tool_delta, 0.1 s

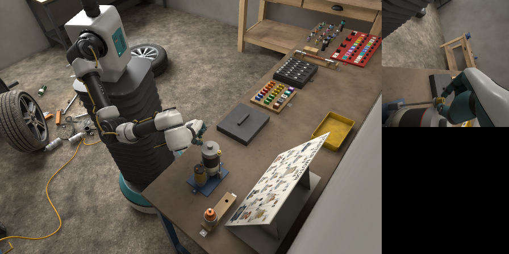R -38 767 639, 41 90 14, -5 -13 99, 4, tips 15 34 124, 16 60 126, 7 45 62, -11 43 56, -22 42 51. Base. Camera 970, -7 73 68, 100 10 0

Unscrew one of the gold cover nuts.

R500500500517512547505t500497500i499503500m500500500r500500500l500500500 B500500500
